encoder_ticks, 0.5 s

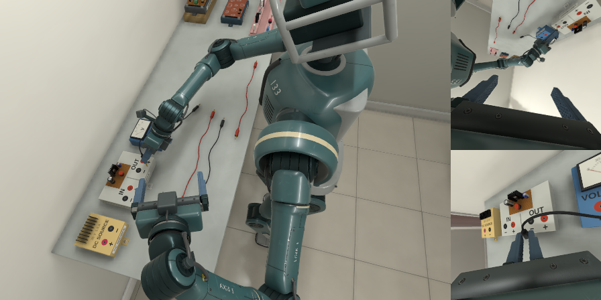R joints 69 0 -83 79 -136 58 -95, 519 176 112, 45 47 -76, 9 -87 -49, 12. L joints -15 61 64 119 -46 93 -37, 291 343 396, 39 -82 -41, 92 39 8, 110. Torso joints 450. Base. Camera 97 526 909, 17 -48 -86, -97 -26 -5
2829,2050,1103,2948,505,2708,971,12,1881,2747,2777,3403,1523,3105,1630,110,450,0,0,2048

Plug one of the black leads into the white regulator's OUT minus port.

2898,1972,979,2849,443,2678,776,0,1881,2746,2777,3403,1523,3105,1630,110,450,0,0,2048
